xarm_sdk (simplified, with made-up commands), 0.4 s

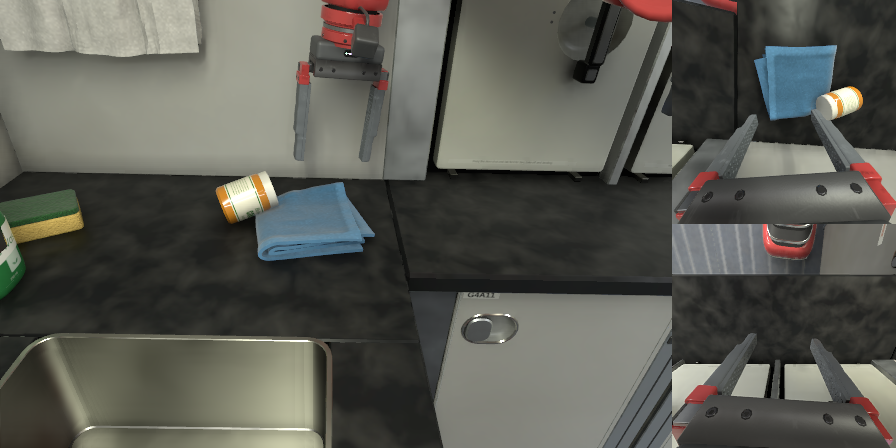R 617 4 177, 0 0 -100, 0 100 0, 80. L 607 455 98, -1 11 -99, -34 94 10, 79. Camera 58 408 324, 85 6 -53, 9 -100 3
right.set_servo_cartesian([617.0, 4.3, 176.9, -180.0, -0.1, -180.0])
right.set_gripper_position(850)
left.set_servo_cartesian([606.7, 455.3, 97.5, 174.0, 1.3, -160.3])
left.set_gripper_position(841)

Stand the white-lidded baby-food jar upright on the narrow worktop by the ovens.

right.set_servo_cartesian([616.7, 4.4, 177.0, -179.9, -0.2, -180.0])
left.set_servo_cartesian([598.4, 482.0, 102.9, 168.8, -6.0, -179.6])
left.set_gripper_position(848)
